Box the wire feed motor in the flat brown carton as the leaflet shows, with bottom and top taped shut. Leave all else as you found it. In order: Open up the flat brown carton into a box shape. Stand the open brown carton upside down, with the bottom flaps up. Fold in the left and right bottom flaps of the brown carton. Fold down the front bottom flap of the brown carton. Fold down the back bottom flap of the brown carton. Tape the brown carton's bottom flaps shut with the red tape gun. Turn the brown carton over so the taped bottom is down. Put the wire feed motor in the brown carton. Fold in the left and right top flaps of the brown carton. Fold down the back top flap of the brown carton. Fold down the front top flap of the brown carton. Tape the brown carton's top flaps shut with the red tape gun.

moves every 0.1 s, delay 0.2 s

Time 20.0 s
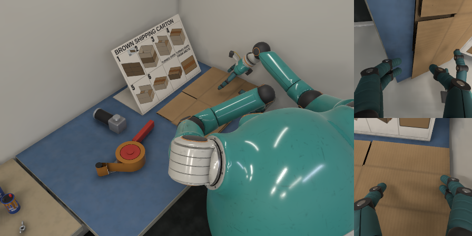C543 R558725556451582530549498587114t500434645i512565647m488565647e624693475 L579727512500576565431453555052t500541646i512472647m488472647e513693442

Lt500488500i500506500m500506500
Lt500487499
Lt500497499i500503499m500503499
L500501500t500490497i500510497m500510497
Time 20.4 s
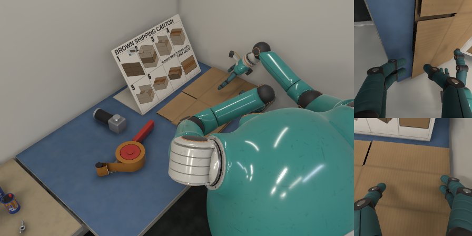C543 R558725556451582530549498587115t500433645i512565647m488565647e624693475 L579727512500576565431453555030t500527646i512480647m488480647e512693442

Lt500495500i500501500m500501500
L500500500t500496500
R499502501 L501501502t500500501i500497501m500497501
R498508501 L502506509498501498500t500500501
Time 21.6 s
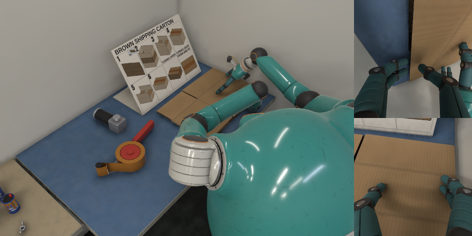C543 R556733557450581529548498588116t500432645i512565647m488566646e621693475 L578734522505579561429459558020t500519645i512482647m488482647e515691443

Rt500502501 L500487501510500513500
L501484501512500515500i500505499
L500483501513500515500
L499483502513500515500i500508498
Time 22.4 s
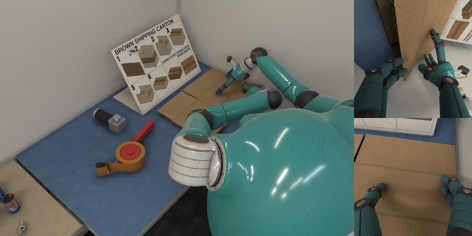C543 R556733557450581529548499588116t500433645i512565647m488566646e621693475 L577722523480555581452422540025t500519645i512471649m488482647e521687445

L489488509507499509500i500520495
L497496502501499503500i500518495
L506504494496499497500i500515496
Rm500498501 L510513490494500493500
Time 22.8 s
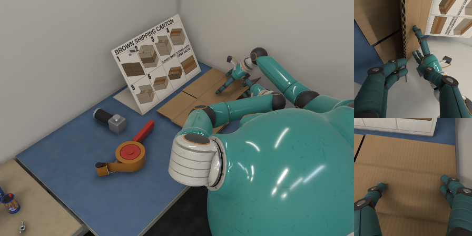C543 R556733557450581529548499588116t500433645i512565647m488566647e621693475 L576717524474545586460414533020t500519646i512482646m488482647e522685446

R500512499 L509519490494501494500i500508497
L504522490493502498500i500494502
Rt500504501 L499520491492504504500i500490503
L494519490490506509500i500490503
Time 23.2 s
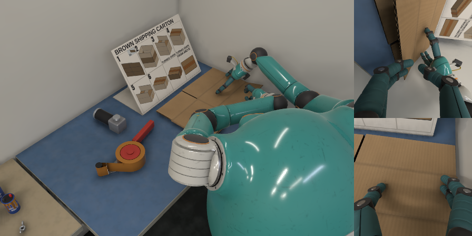C543 R556733557450581529548499588116t500433645i512565647m488566647e621693475 L579724519478554581455421541015t500519646i512493643m488482647e522688444

L493516491491507511500
Rm500497500 L495509495495504507500i500497501
hold
Rt500504502
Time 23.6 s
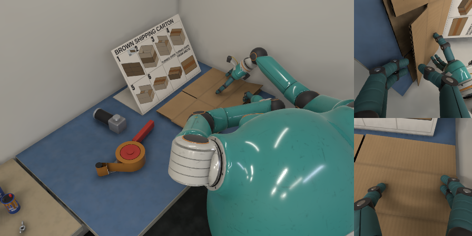C543 R556733557450582529548499588116t500433645i512565647m488567647e621693475 L577731515478560577469421553019t500519646i512483646m488482647e520689444

Li500499500
Rm500496501
hold
L500500502
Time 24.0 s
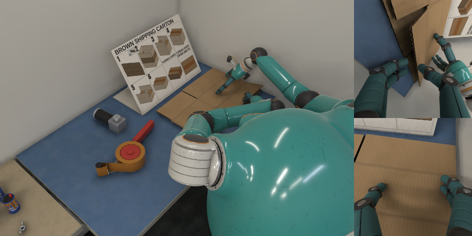C543 R556733557449581529548499588116t500433646i512565647m488566646e621693475 L577731515478560577469421553020t500519646i512482646m488482647e520689444

L500500503
Rm500496502
hold
Rt500505501m500495502
hold
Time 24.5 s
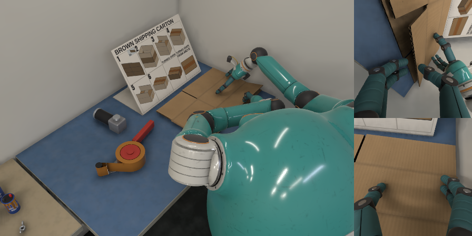C543 R556733557450581529548499588116t500433646i512565647m488566646e621693475 L577731515478560577469421553020t500519646i512482646m488482647e521689444

L495502503500501500500
L488503505500503500500
Rt500505501 L485504508
L487503509
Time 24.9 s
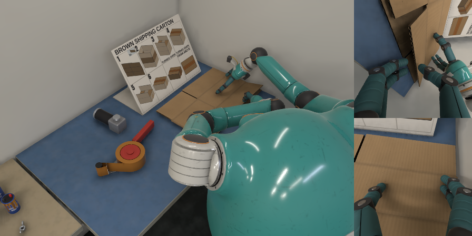C543 R556733557450581529548499588115t500433646i512565647m488566647e621693475 L576731516478560577469421553020t500519646i512482646m488482647e518689444

L489502510
Rm500494501 L489501510
L492501508
hold
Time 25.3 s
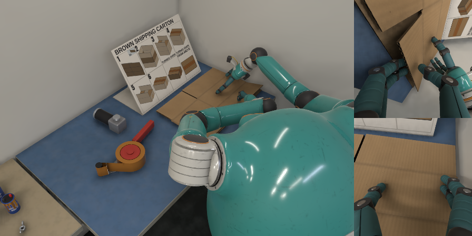C543 R556733557450581529548499588116t500433645i512565647m488566647e621693475 L571732519480560577470421553020t500519646i512482646m488482647e514689444

Rt500506501
hold
Lt500498500i500500501m500502500
Rt500506502m500493502 Lt500495500i500504501m500505500
Lt500495500
Lt500495500i500505500m500505500
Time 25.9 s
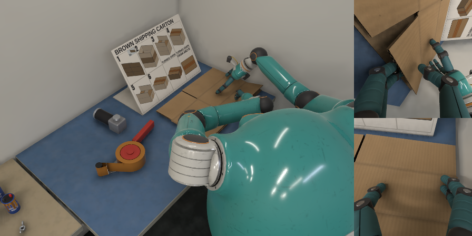C543 R556733557450581529548499588116t500433645i512565647m488566646e621693475 L569732521480560577470421553017t500518646i512483647m488483647e513689444

Lt500495500i500506499m500505500
Lt500495500i500506499m500505500
Lt500495500i500506500m500501500
Rt500507502m500492502 Lt500495500i500499500
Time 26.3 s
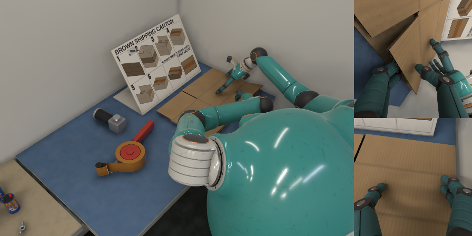C543 R556733557450581529548499588116t500433645i512565647m488566646e621693475 L569732521480560577470421553006t500512646i512489647m488488647e513689444

Lt500495500i500499500
Lt500493497i500507497m500507498
Lt500485491i500517493m500516494
Lt500477485i500524488m500523489
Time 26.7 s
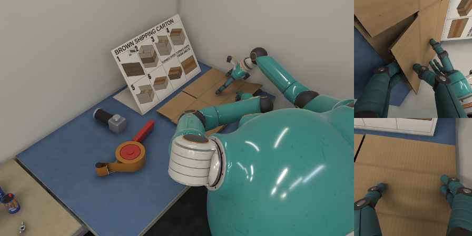C543 R556733557450581529548499588116t500433645i512565647m488566646e621693475 L569732521480560577470421553001t500507646i512489647m488488647e513689444

Lt500477485
Rm500492503 Lt500477485i500522489
Lt500477486
R502504498t500509501i500495500m500491501
R506483494t500506500m500495500
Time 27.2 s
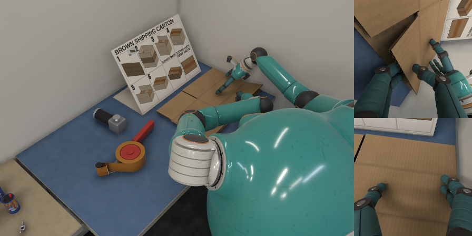C543 R556732557450582529548498588115t500433645i512565647m488566647e621693475 L569732521480560578470421553000t500506644i512491646m488491646e513689444

R511460491503498500500i500495500
R514444488512492503500i500496500m500498499
R520451483520486504500t500501500 L502501497
R531468475524483505500t500502500 L508502489499500499500
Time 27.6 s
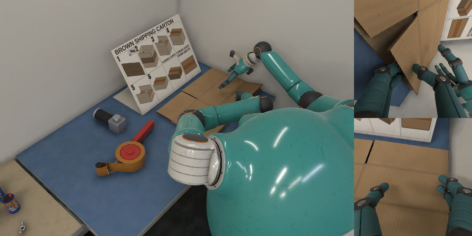C543 R560717554448579533544492589104t500439645i512560647m488560647e629695474 L569732521480560578470421553000t500506644i512491646m488491646e513688445

R540483468525483505500t500507501i500493501m500495501 L515501482499499498500
R546495463526485504500t500499500i500499500m500499500 L518500480
R547501462527486503500t500499500i500501500m500501500 L518500479500499499500
R547504461527487502500 L517501479499499498500
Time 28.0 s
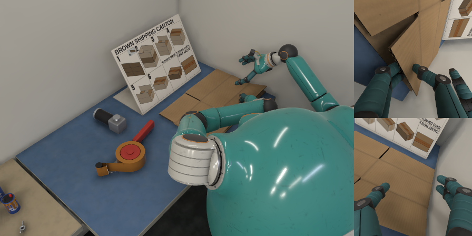C543 R576707542434560546525460588095t500443646i512555647m488556647e651706459 L574731515480560577468422553000t500506644i512491647m488491646e516690444

R547504462528488502500 L515501479499499498500
R547503462529490501500 L515501478499499498500
R546503463529492501500 L511501478499498498500
R545503465529494501500 L503501477
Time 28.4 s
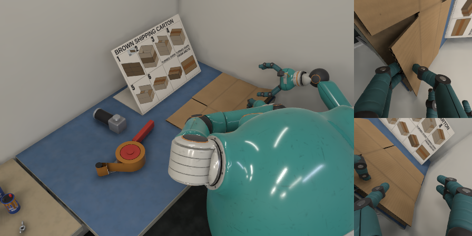C543 R596707525425537555512427567100t500440646i512558647m488558647e672713431 L581731506481561577465423553000t500506644i512492647m488491646e520692442

R541506467528495501500 L495501478500499498500
R532517471526497500500e478521445 L492501483
R522529476526499500500e450532455 L493501488499499499500
R510541482526500500500e437533469 L496501492
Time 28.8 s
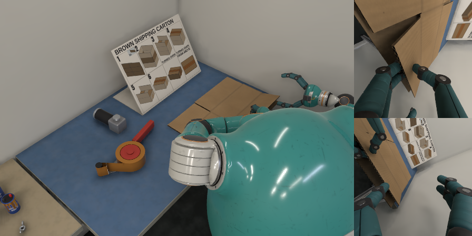C543 R613710511421513560509406532101t500440646i512558647m488558647e673718404 L581731497481562577463423552000t500506644i512492647m488491646e517695440

R498550489527500499500e438526486
R489555494522501499500e450517498 L499502499499499500500
R486556496512501499500
R486552498
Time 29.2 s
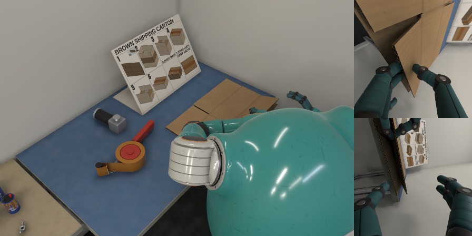C543 R614729505422491562509400496101t500440646i512558647m488558647e649729396 L580731495481562576462424553000t500506644i512492647m488491646e516696440

R486541503
R488526506
R494512504
R499504501 Lt500478487m500521489
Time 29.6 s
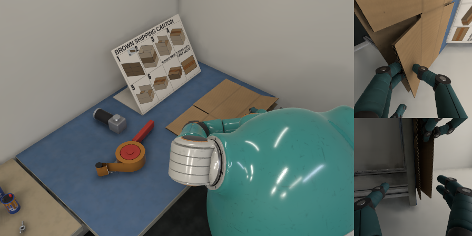C543 R608746506422489561508401493101t500440646i512558647m488558647e641731400 L580731495481562576462424553000t500506644i512492647m488491646e516696439

hold
hold
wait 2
L500501499
hold
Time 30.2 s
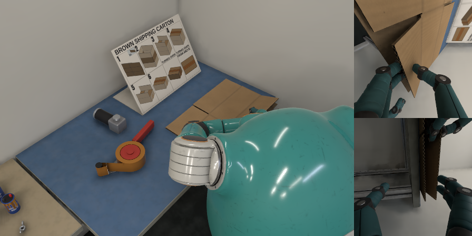C543 R608747507422490561508401493101t500440646i512558647m488558647e641731401 L580731494481562576462424553000t500506644i512492647m488491646e516696439

hold
R492503505
R485505510500500501500
R483505511
R486505510500501500500
R487503509
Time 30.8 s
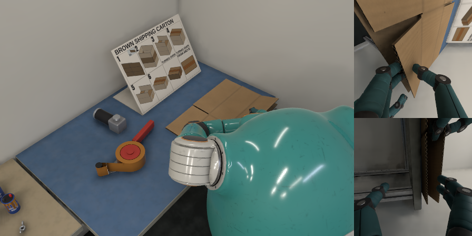C543 R604749509422489561509401493101t500440646i512558647m488558647e638731404 L580731494481562576462424553000t500506644i512492647m488491646e516696439

R488502509
R489502509
R491503508
R494501505
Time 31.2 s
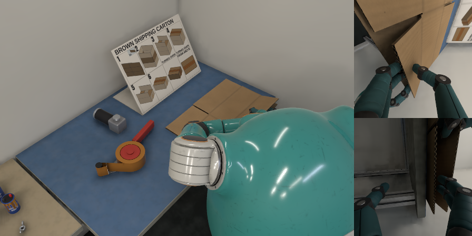C543 R598750513422489562509401493101t500440646i512558647m488558647e635731408 L580731494481562576462424553000t500506644i512492647m488491646e516696439

hold
hold
hold
R501496499501500499500t500505500i500496500m500496500 L500497499501499500500
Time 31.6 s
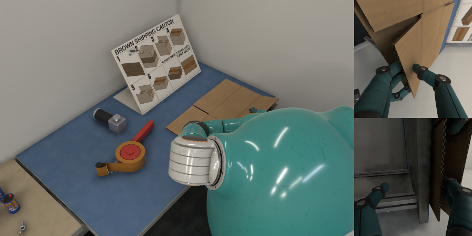C543 R596750515422489562508401493101t500440646i512558647m488558647e634731409 L580731494481562576462424553000t500506644i512492647m488491646e516696439

R502490498502500497500t500512500i500489500m500488500 L501493498
R503488497502500496500t500512500i500489500 L502491497501499500500
R503488497502500496500t500509500i500489500m500488500 L502490497502499501500
R503488498502500496500t500505500i500488500m500488500 L501491498
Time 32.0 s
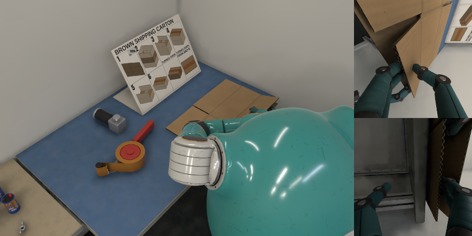C543 R597747514422491562505401491083t500449646i512550647m488550647e635731407 L580729494480561576462423552000t500506644i512492647m488491646e517695440

R503488498503500497500t500503500i500488500m500488500 L501491498502500501500
R503488498503500497500t500505500i500488500m500488500 L501491498
R503489498502500496500t500507500i500488500m500488500 L502491498502499501500
R503489498502500496500t500508500i500488500m500488500 L502491498
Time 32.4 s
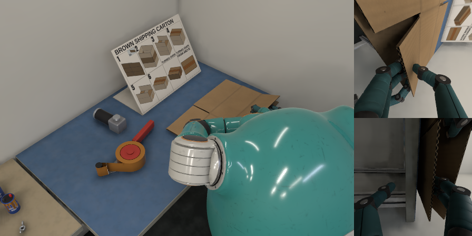C543 R598742513421493561499401487066t500455646i512538647m488538647e637731405 L580725493479559578463421549000t500506644i512492647m488491646e518694440

R503489497502500497500t500511500i500502500m500488500 L501492498501500501500
R502493498t500512500m500487500 L500495498501500500500
Rt500512500m500500499
Rt500513500
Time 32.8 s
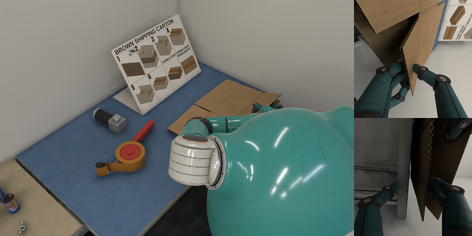C543 R599737513421495561495401485047t500466646i512534647m488526647e640731403 L581722492478557579463420548000t500506644i512492646m488491646e519693441

Ri500499500m500500499
Rt500505498i500493499m500490498
Rt500508496i500487498m500483497
Rt500516492i500481496m500479494
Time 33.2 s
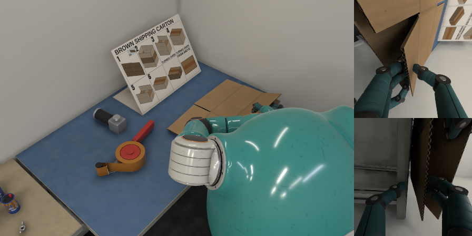C543 R600737513421495561495401485035t500478646i512535647m488526646e640731403 L581722492478557579463420547000t500506644i512492646m488492646e519693441

Rt500519491i500481495m500479493
R500500500t500517492i500483495m500482493
Rt500513495i500486496m500484495
Rt500510497m500484495
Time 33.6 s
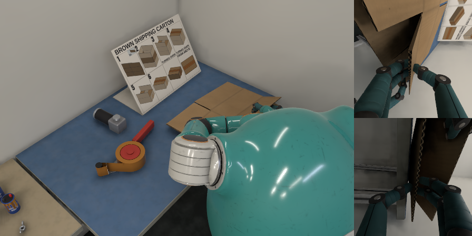C543 R599737513421495561495401485001t500494638i512515642m488508642e640731403 L581722492478557579463420547000t500507645i512493646m488491646e519693441

Rt500511496m500483494
Rt500512495i500492498m500482493
Rt500514494i500491498m500481492
Rt500514493
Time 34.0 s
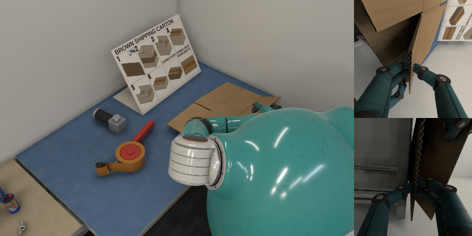C543 R600737513421495561495401485000t500494640i512512642m488507644e640731403 L581722492478557579463420547000t500507645i512493646m488491646e519693441

Rt500515492i500490496m500480490
R499496501500500498500t500516492i500489496m500478490 L499496500502500500500
R497487501499500494500 L497490501506499501500
R496480501498500491500 L495485502509498501500
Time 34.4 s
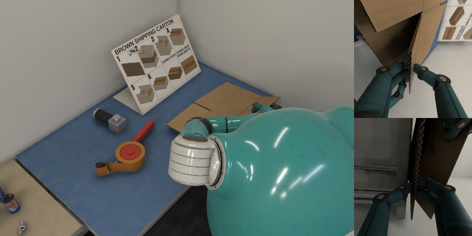C543 R599737513421495561494401485000t500495641i512512644m488507645e640731403 L580722492478556580463420547000t500507645i512493646m488491646e518693441

R496477501498500490500 L495484502509497501500
R495476501498500490500 L494483502508497501500
R494475501498500490500 L493481503507498500500
R491474502499500489500t500517490i500488495 L489477504504499499500
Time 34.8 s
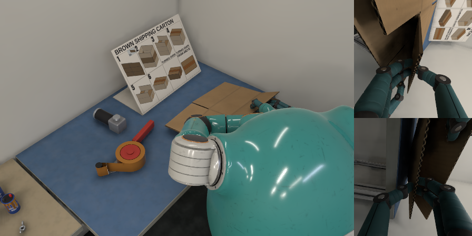C543 R598728513422508562480403487000t500494642i512512644m488506646e647729403 L578715493474546585463414535000t500507645i512493646m488492646e518691442

R488472502499499488500 L485472505500500497500
R486470503500499487500 L483469505498501496500
R485470503500499486500 L482468505497501495500
R485470503500499486500 L481468505496501495500
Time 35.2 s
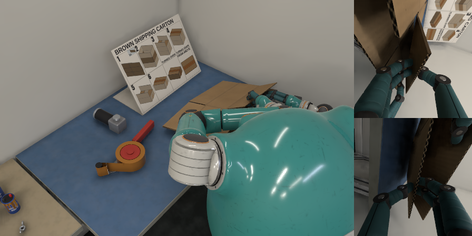C543 R593716514424523561463408488000t500494642i512512644m488506646e654727410 L572703495475545586460415534000t500507645i512493646m488492646e512687445

R485470504501498486500 L478468506496501495500
R484471506502497485500e500490543 L476468507496501495500
R483471506502496484500 L474468507495501494500
R483472506503496483500 L473468506495501494500
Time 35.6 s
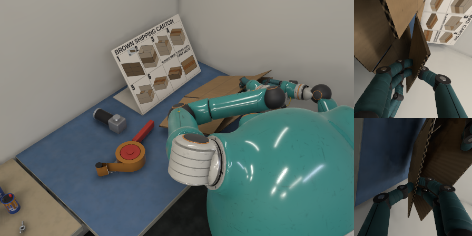C543 R586703516428537559445418485000t500494642i512512644m488506646e655724426 L563690498481553583454421540000t500507645i512493646m488492645e503682447

R483473506504495483500 L472470505496501495500
R484476506505493483500m500479488 L472472504496501496500e477486501
R485479506507491483500 L471475502496500496500e476485500
R486481505509489482500 L470476501497500496500e473483499
